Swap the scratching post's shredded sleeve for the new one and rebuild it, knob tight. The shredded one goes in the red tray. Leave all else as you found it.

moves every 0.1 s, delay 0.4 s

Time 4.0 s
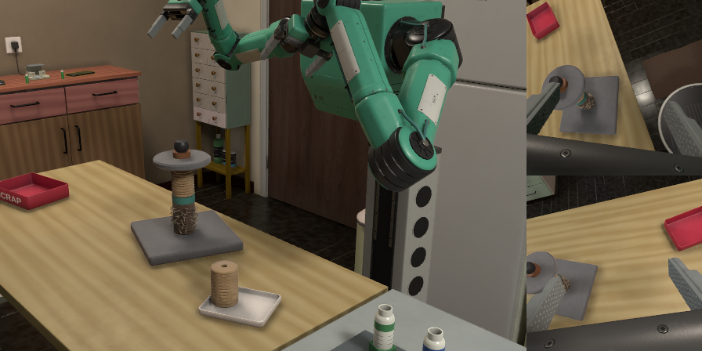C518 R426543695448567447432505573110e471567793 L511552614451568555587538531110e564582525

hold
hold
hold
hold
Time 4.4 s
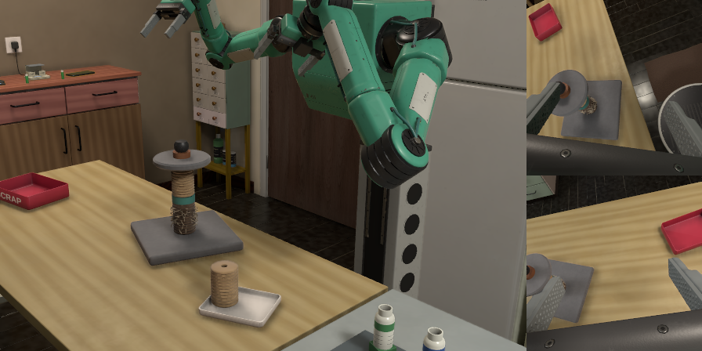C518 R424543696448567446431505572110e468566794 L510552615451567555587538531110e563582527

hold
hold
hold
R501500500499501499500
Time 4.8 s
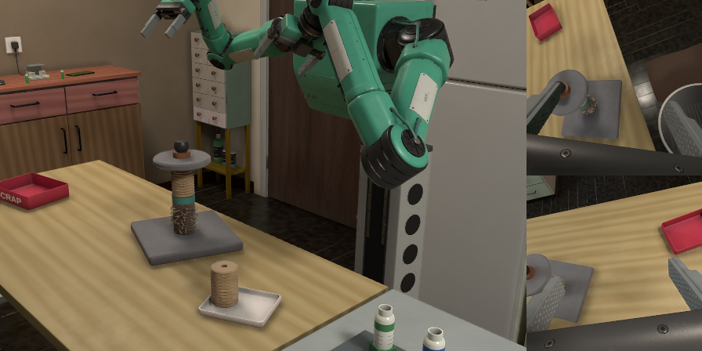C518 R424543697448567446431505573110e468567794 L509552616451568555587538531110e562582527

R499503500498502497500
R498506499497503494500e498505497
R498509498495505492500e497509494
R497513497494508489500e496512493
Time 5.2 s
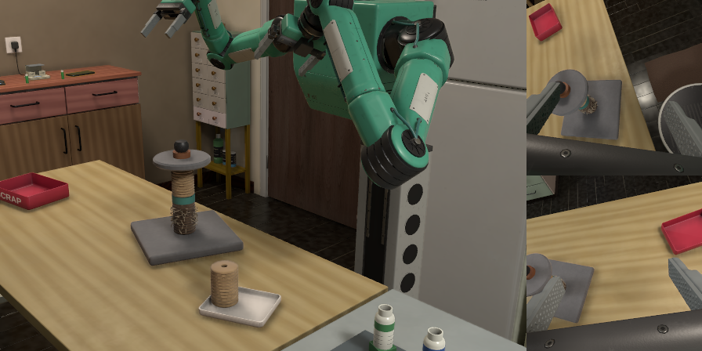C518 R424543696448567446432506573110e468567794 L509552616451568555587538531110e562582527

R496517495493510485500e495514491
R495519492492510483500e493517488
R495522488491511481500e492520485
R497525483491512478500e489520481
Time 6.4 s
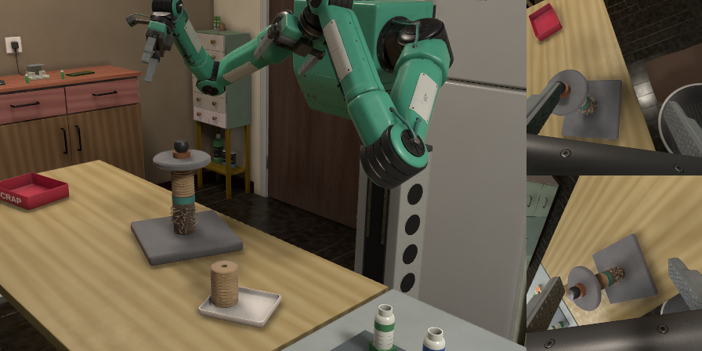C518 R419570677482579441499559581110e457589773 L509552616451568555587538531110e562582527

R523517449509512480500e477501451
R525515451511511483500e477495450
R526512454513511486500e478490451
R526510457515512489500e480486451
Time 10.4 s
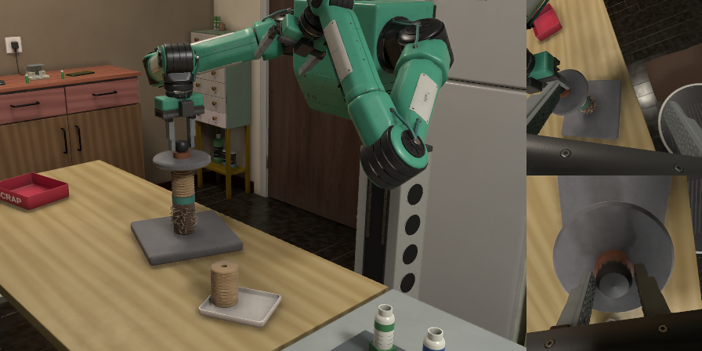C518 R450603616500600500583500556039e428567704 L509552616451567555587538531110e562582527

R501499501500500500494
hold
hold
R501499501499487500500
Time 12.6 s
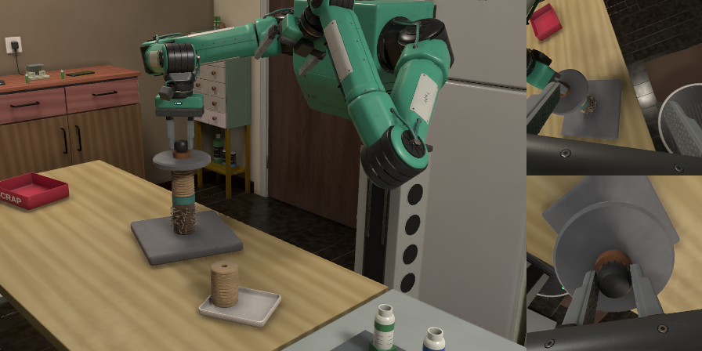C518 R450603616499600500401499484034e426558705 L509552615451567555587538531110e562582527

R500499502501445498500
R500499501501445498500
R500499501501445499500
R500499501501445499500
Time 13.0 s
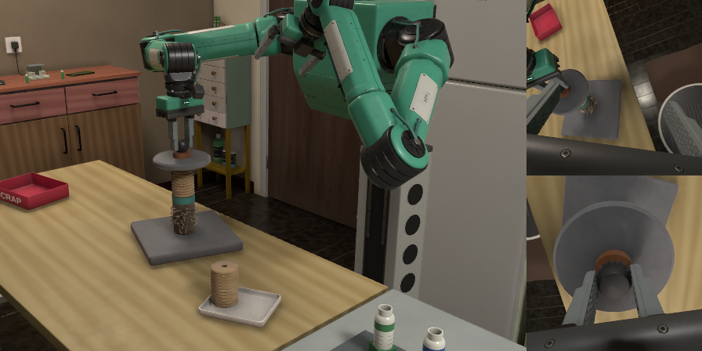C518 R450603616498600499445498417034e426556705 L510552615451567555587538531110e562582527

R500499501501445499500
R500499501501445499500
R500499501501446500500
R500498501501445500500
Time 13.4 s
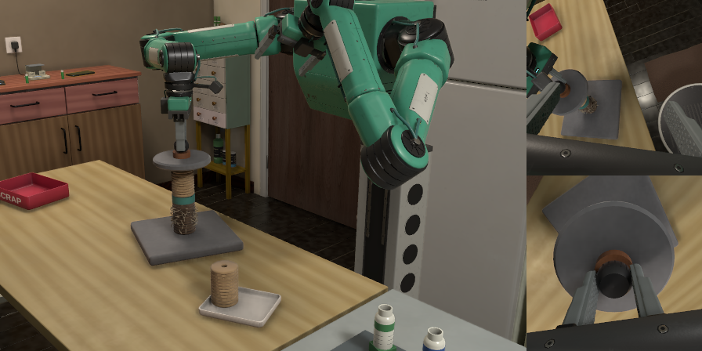C518 R450603616499600499523499403034e426554706 L509552616451567555587538531110e562582527

R500498501501446500500
R500498501501454500500
R500497501501464500500
R500497501500480500500
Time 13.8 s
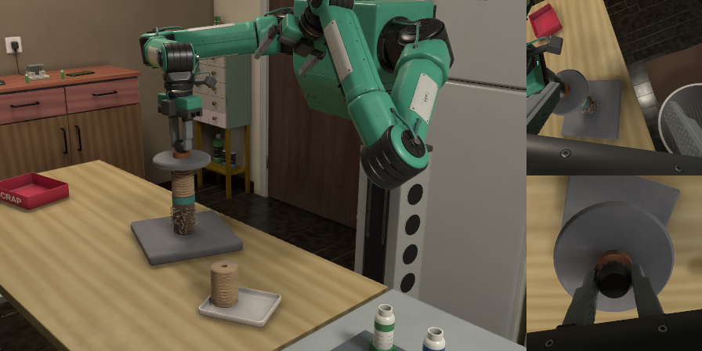C518 R450603616500600499586499450034e426553706 L509552616451567555587538531110e562582527

R500497501500493500500
hold
hold
R501499501500500500500
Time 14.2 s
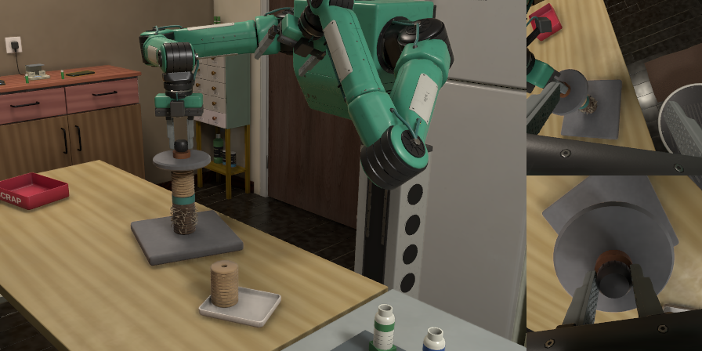C518 R450603616500600500600500508034e426552706 L509552615451567555587538531110e562582527

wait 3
R501499501500500500510
R501499501500500500509
hold
hold
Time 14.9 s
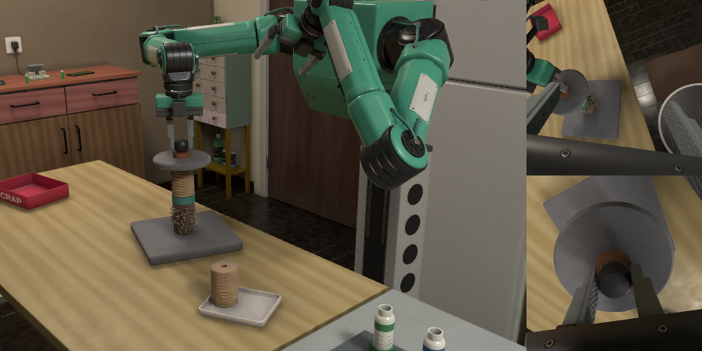C518 R450603616500600500599500511034e426552706 L509552616451567555587538531110e562582527

R501499501500506500500
R500498501500518500500
R500498501501532501500
R501499501501545501500
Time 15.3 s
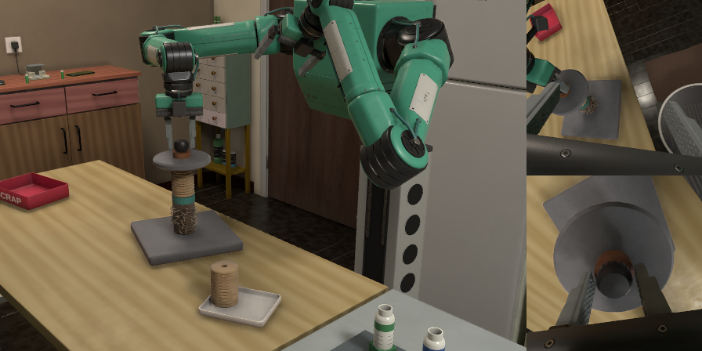C518 R450603616500600500599500511043e426552706 L509552616451567555587538531110e562582527

R501499500500552500500
R501499500500555500500
R501499501500556500500
R501499501500556501500
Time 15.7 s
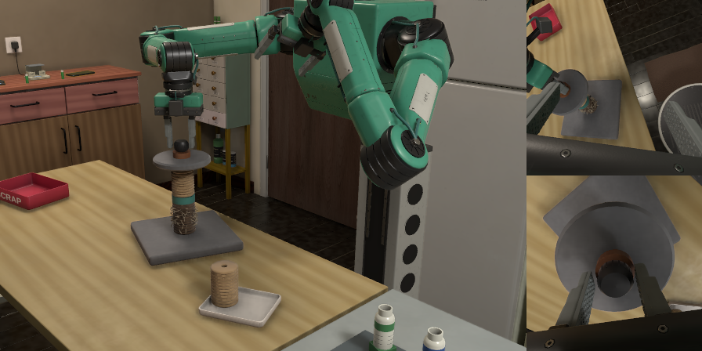C518 R450603616500600500597500478043e426553705 L509552616451567555587538531110e562582527

R501499501500556501500
R501500501500556500500
R501500501500556500500
R500499501501556500500
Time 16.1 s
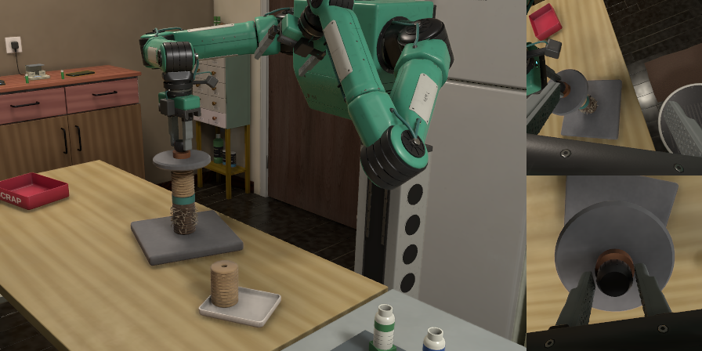C518 R450603616500600500550500414043e426555705 L509552616451567555587538531110e562582527

R501499500500555500500
R501499500500555501500
R501499501500556501500
R501500501500556500500
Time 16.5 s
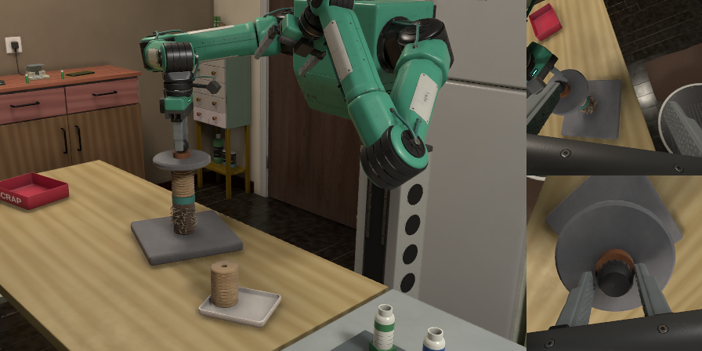C518 R450603616500600500470500405043e426557705 L509552616451567555587538531110e562582527

R501500501500556500500
R501499501501555500500e501503497
R501499501501555500500
R501499501500556501500
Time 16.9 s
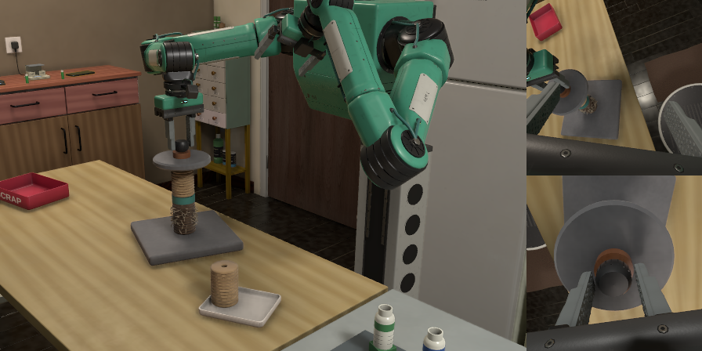C518 R450603616500600500410500457043e427559705 L509552616451567555587538531110e562582527

R501500501500556501500
R501499501500556501500
R501499500501556500500
R501500500501556500500
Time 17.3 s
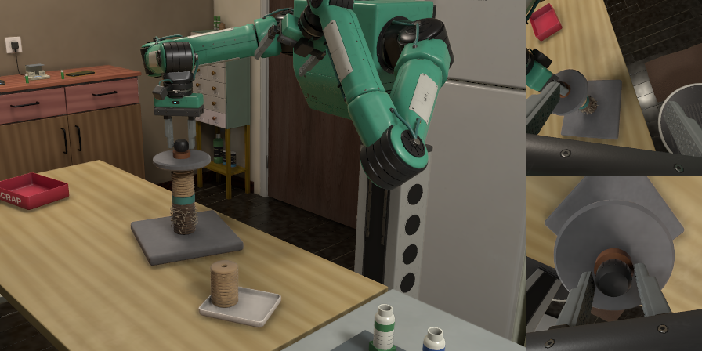C518 R450603616501600500407500537043e427561705 L509552616451567555587538531110e562582527

R501500501500556500500
R500499501500556501500e498493502
R500499501501555501500
R500498501501555500500e499496500
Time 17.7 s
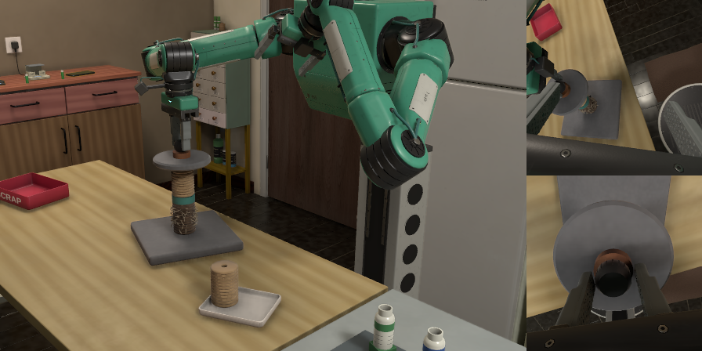C518 R450603616500600500465500594043e428564704 L509552616451567555587538531110e562582527

R502500501500553500500
R501500501500544501500
R501500500500531500500
R501499500500516500500
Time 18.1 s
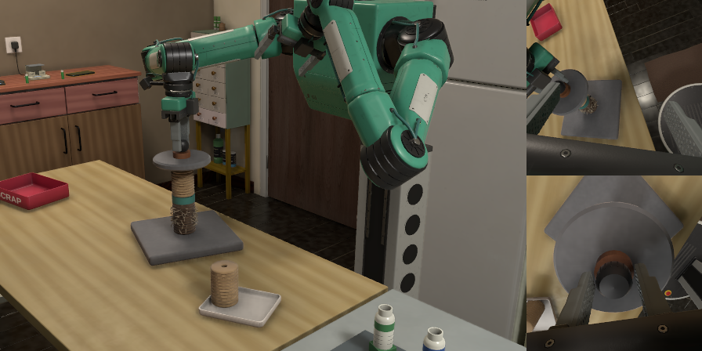C518 R450603616500600500545500589043e427563705 L509552616451567555587538531110e562582527

hold
hold
R500499501500500500494
hold
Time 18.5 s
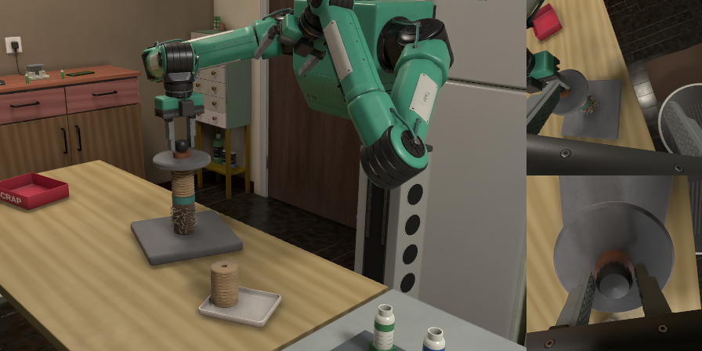C518 R450603616500600500586500551043e428564704 L509552616451567555587538531110e562582527

R501499501500500500494
hold
R501499501
hold
R501499501500500500494
hold
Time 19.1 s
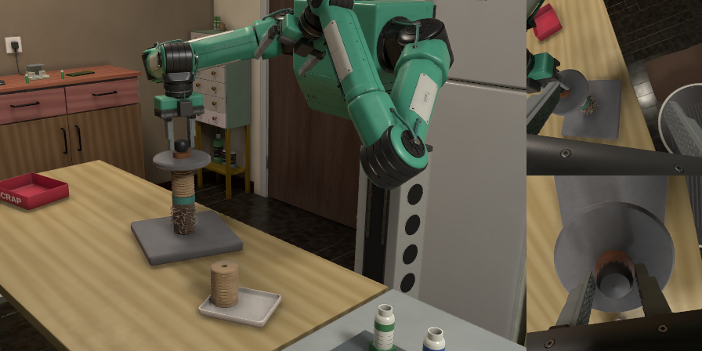C518 R450603616500600500587500550043e428564704 L509552616451567555587538531110e562582527

hold
hold
R501499501500495500494
R501499501500482500500
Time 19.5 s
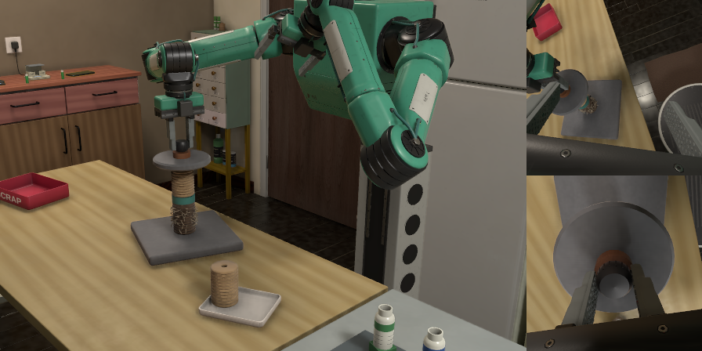C518 R450603616500600500587500550035e428564704 L509552616451567555587538531110e562582527

R501499501500468500500
R501499501499455500500
R501499501499448500500
R501499501499444499500
R501499501499444499500
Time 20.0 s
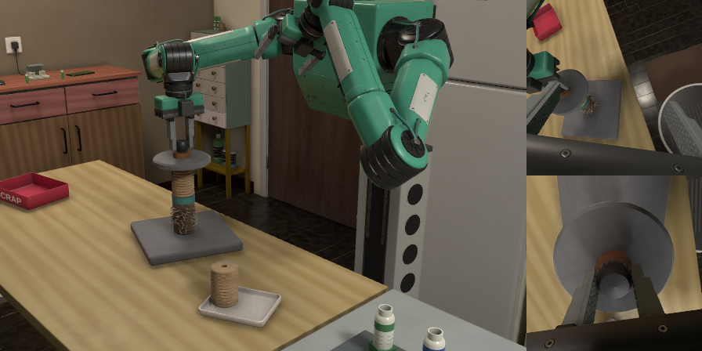C518 R450603616500600500576500565034e427563704 L509552616451567555587538531110e562582527

R501499501499444499500
R501499501499444499500
R501499501499445499500
R501499501499443499500
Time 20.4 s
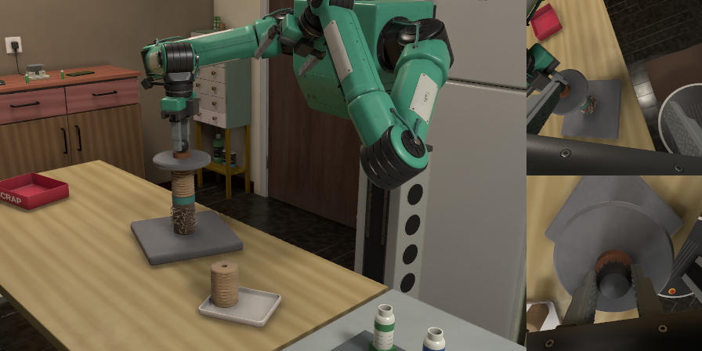C518 R450603616500600500510500600034e427561705 L509552615451567555587538531110e562582527

R501499501500443499500
R501499502500444499500
R501499502500444498500
R501499502500444498500
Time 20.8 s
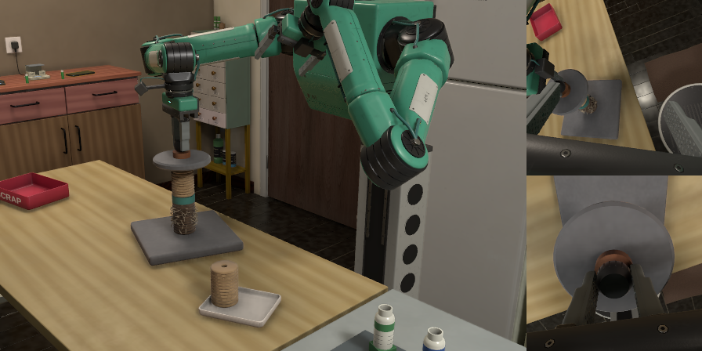C518 R450603616499600500433499574034e427559705 L509552615451567555587538531110e562582527

R501499502500444498500e499493500
R500499502500444498500
R500499502501444498500
R500499502501444498500
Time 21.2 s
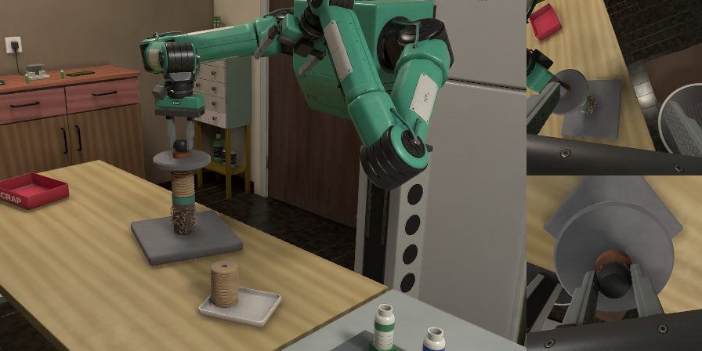C518 R450603616499600500400499501034e426557705 L509552615451567555587538531110e562582527

R500499502501444498500
R500499502501444498500
R500499502501444499500
R500499502501444499500
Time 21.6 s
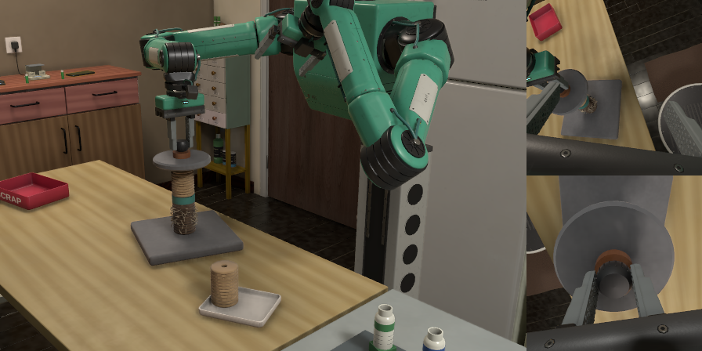C518 R450603616499600499432498427034e426554705 L510552615451567555587538531110e562582527

R500499502501443499500
R500499501501444500500
R500499501501444500500
R500498501501444500500
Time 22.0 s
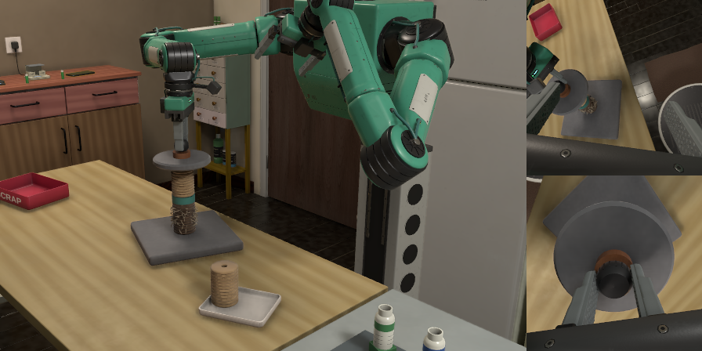C518 R450603616500600499508499400034e426553706 L509552615451567555587538531110e562582527

R500498501501444500500e500494497
R500497501500448500500
R500497501500456500500
R500497501500469500500
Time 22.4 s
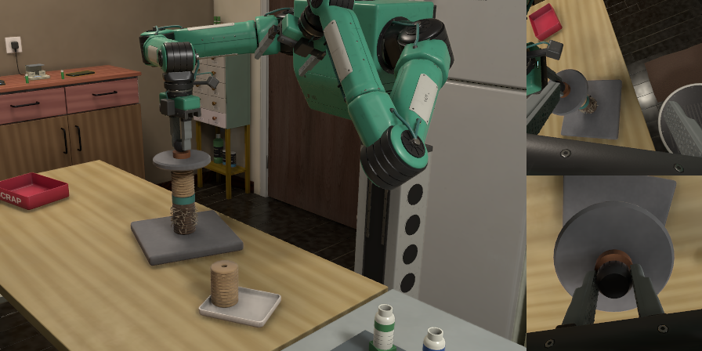C518 R450603616500600499580499439034e426552706 L509552616451567555587538531110e562582527

R500497501500484500500
hold
hold
R501499501500500500500
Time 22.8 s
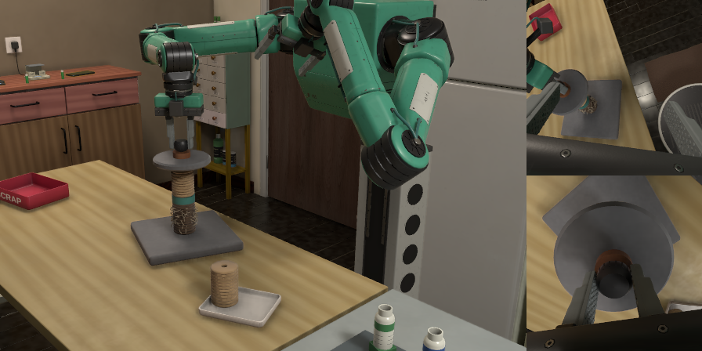C518 R450603616500600500600500505034e425551706 L509552615451567555587538531110e563582527

hold
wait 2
R501499501500500500510
R501499501500500500509
hold
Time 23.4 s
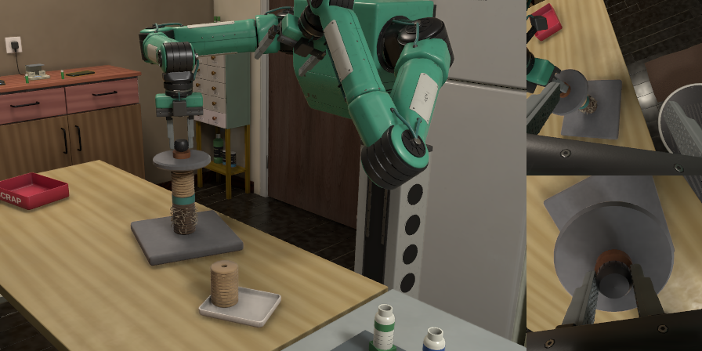C518 R450603616500600500599500514034e425551705 L509552616451567555587538531110e563582527

R501499501500509500500
R500498501500523500500
R500497501500537501500
R501498501501548501500
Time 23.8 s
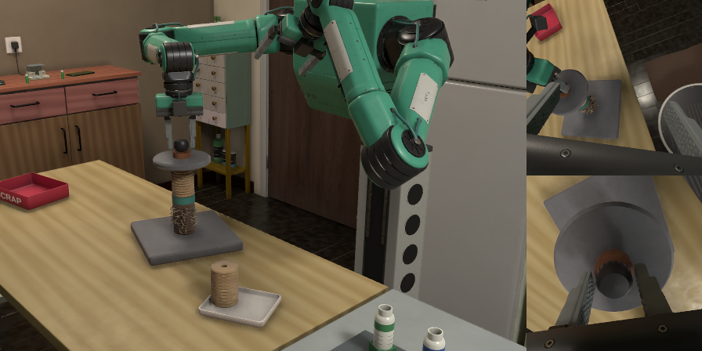C518 R450603616500600500599500514043e425551705 L509552616451567555587538531110e563582527

R501499500501553500500
R501500500500555500500
R501500501500556500500
R501500502500557500500
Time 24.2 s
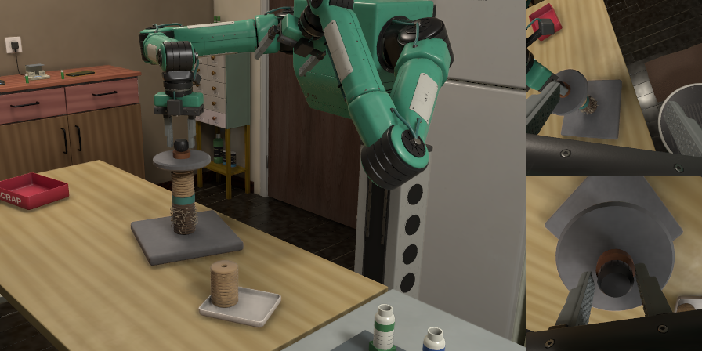C518 R450602616500600500593500464043e426551705 L509552616451567555587538531110e563582527

R501499501500556501500
R501499501500555501500
R501499500500556500500
R501499501500556500500
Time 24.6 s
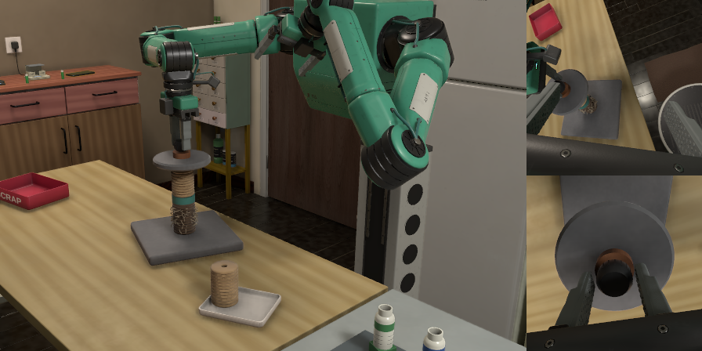C518 R450603616500600500537500407043e426553705 L509552616451567555587538531110e563582527

R501499501501556500500
R501500501501556500500e500500499
R501500500500556501500
R500499501500557501500
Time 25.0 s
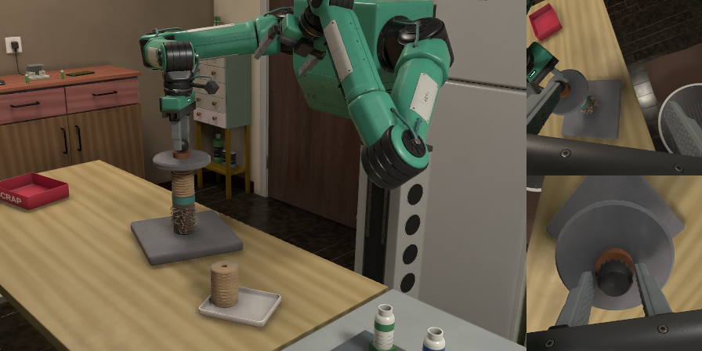C518 R450602616500600500457500410043e426555705 L509552616451567555587538531110e563582527

R501499501500556500500
R501499501500556500500
R501499501500556501500
R501499501501556501500
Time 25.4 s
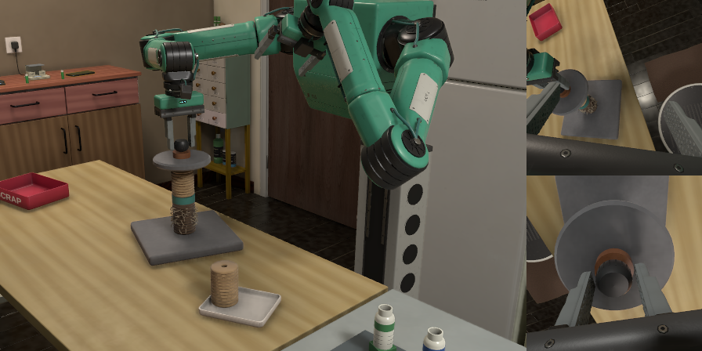C518 R450603616500600500404500472043e426556705 L509552616451567555587538531110e563582527

R501500500501556500500
R501500500500556500500
R501499501500556501500
R501499501500555501500
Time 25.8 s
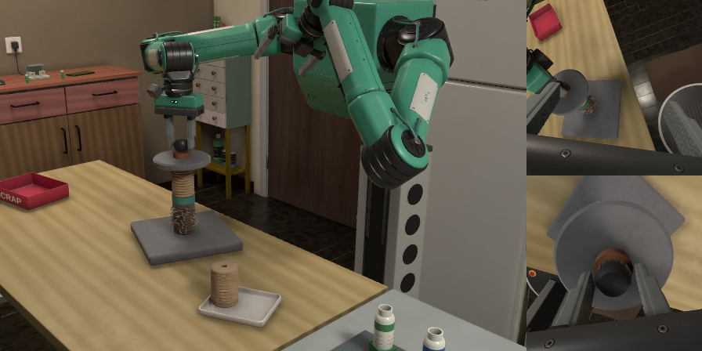C518 R450602616500600500414500551043e426558705 L509552616451567555587538531110e563582527

R501500501500555500500
R501500501501556500500
R500499501501556500500
R501499500500555500500
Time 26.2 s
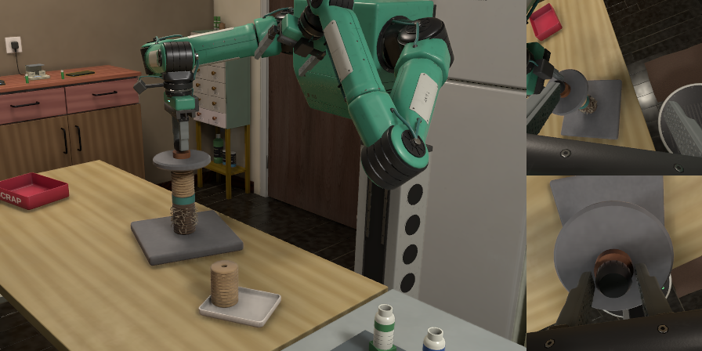C518 R450603616500600500480500598043e427561705 L509552616451567555587538531110e563582527

R501499501500550501500
R501499501501542501500
R501500501500528500500
hold
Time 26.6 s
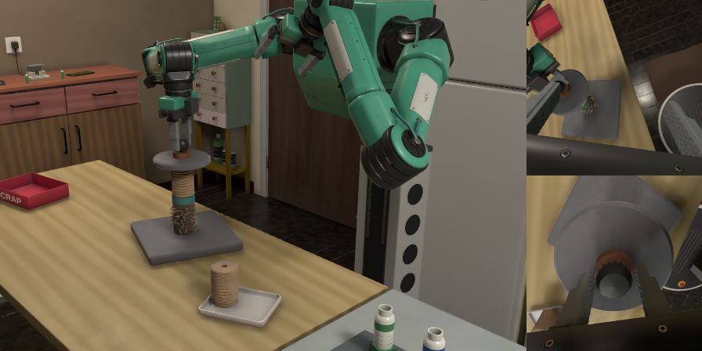C518 R450603616500600500559500581043e428564705 L509552615451567555587538531110e563582527

R500499501500502500500
R501498501500500500494
hold
R501499501500500500494
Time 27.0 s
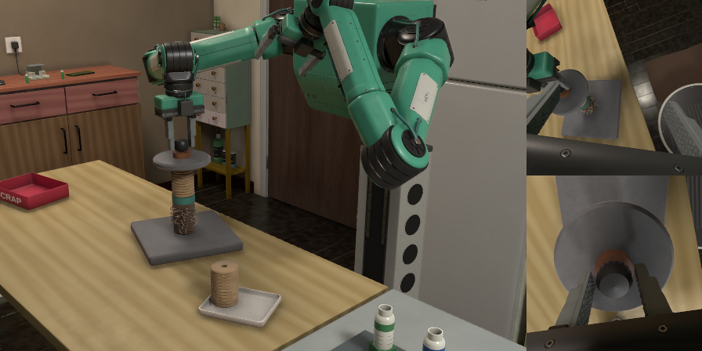C518 R450603616500600500587500550043e428566705 L509552616451567555587538531110e563582527

hold
R501500501500500500494
hold
R501500501500499500494
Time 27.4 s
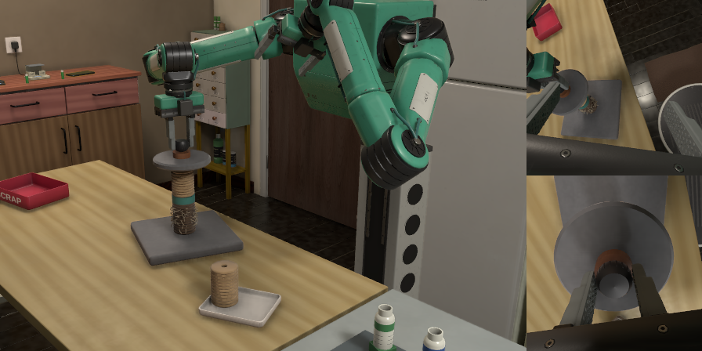C518 R450603616500600500587500549035e428566704 L509552616451567555587538531110e563582527

R501500501500491500500
R501500501500478500500
R501500501500464500500
R501500501500452500500
R501500501500446500500
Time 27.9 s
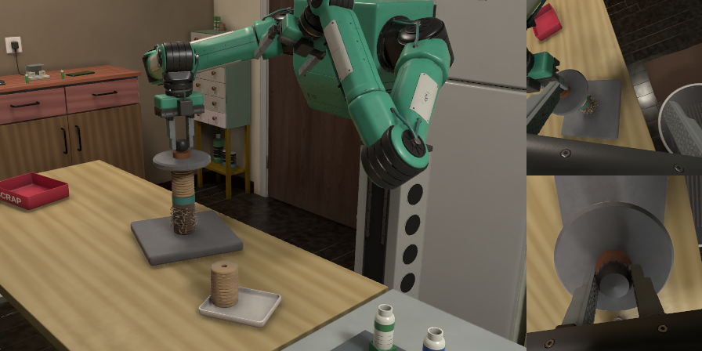C518 R450603616500600500586500551034e428566704 L509552616451567555587538531110e563582527

R501500501500444500500
R501500501500444499500
R501500501500444499500
R501500501499444499500
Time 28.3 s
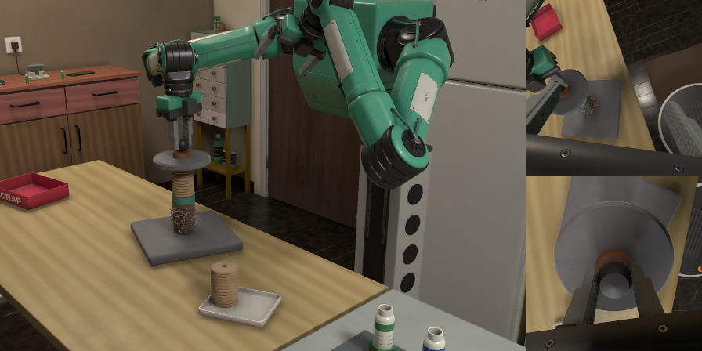C518 R450603616500600500543500590034e427563704 L509552616451567555587538531110e563582527

R501500501499444499500
R501500501500444499500
R501500501500444499500
R501500502500444499500e499493500
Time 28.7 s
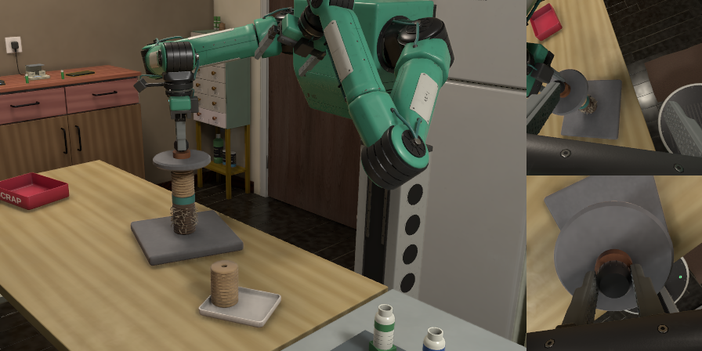C518 R450603616499600500463500593034e427561705 L509552616451567555587538531110e563582527

R501500502500444498500
R501500502500443498500
R501500502500444498500
R500500502500444498500
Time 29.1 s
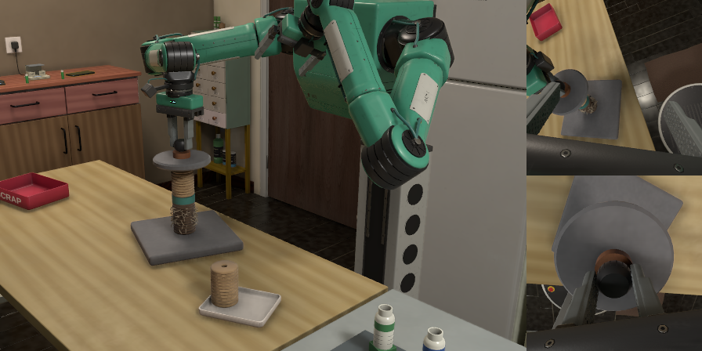C518 R450603616499600500407499536034e426558705 L509552616451567555587538531110e563582527

R500500502501444498500
R500500502501444499500
R500500502501444499500
R500500502501444499500
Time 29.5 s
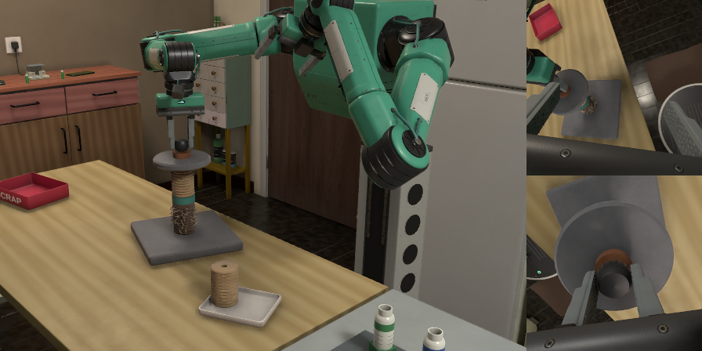C518 R450603616499600499411499455034e426556705 L509552615451567555587538531110e563582527

R500500502501444499500
R500500502501444499500
R500500501501443499500
R500499501501444500500
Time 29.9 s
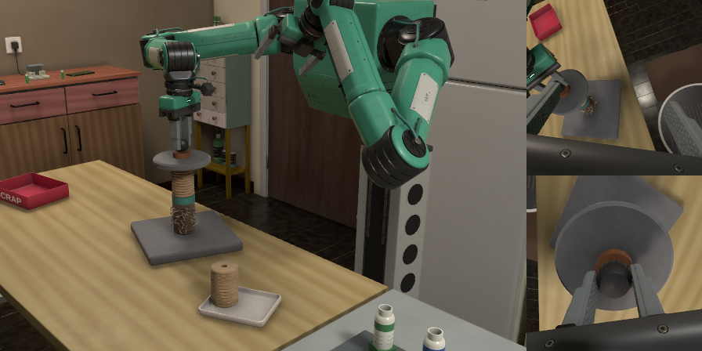C518 R450602616499600499473499404034e426554706 L509552615451567555587538531110e563582527

R500499501501445500500
R500499501501445500500e499493499
R500498501500444500500
R500498501500450500500
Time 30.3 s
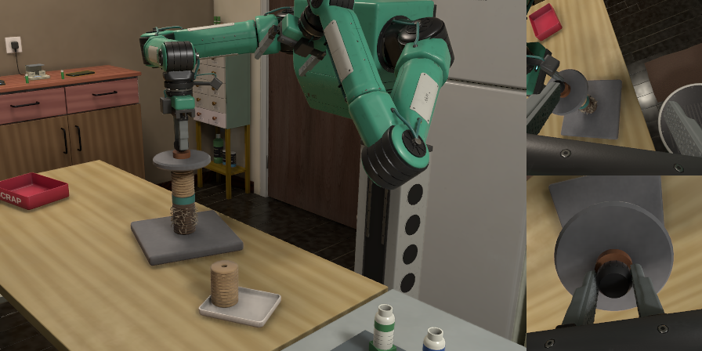C518 R450602616500600499554499416034e426553706 L509552616451567555587538531110e563582527

R500498501500459500500
R500497501500473500500
R500497501500488500500
hold
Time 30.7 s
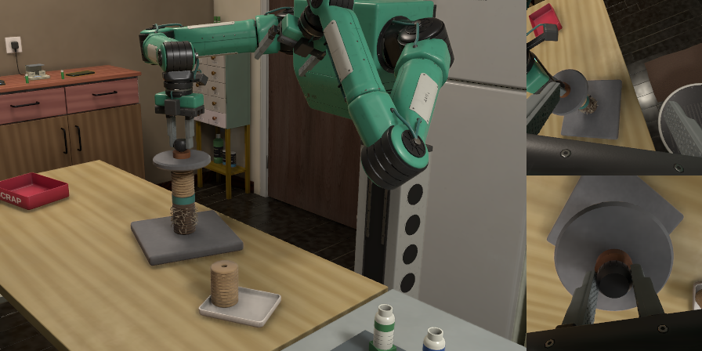C518 R450602616500600500598500481034e425551706 L509552615451567555587538531110e563582527

hold
R501499501500500500500
hold
hold
